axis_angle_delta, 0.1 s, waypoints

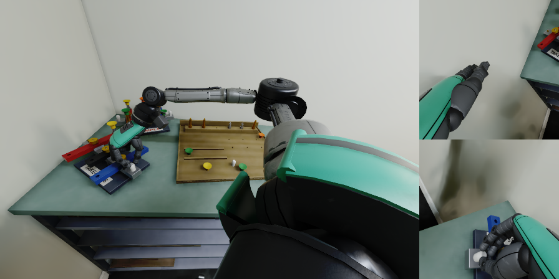R 472 -213 959, -1 0 -100, 37 93 0, 6, tips 15 36 124, 24 57 125, 6 57 125, -10 40 66, -21 39 60. L 392 125 1191, 0 1 -100, -100 0 0, 29, tips 55 -104 74, 27 -143 97, 4 -154 102, -17 -142 101, -39 -120 88. Base. Head -55 31. Camera 110 -74 1305, 42 -70 -58, -81 -57 11

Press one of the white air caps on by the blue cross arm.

right position: 0.0 0.0 -0.9; rotation: 0.48 -0.84 0.24 0.4; gripper: 0.0; thumb: 0.0 0.4 0.0; index: 0.0 -0.5 0.0; middle: 0.0 -0.1 0.0; ring: 0.0 0.0 0.0; little: 0.0 0.0 0.0
left position: -0.1 0.0 0.0; rotation: -0.26 -0.38 -0.89 0.3; gripper: 2.9; thumb: 0.0 0.0 0.0; index: 0.0 0.1 0.1; middle: 0.0 0.1 0.1; ring: 0.0 -0.3 -0.4; little: -0.1 -0.2 -0.4
base: 0.0 0.0 0.0
head: 0.3 0.0
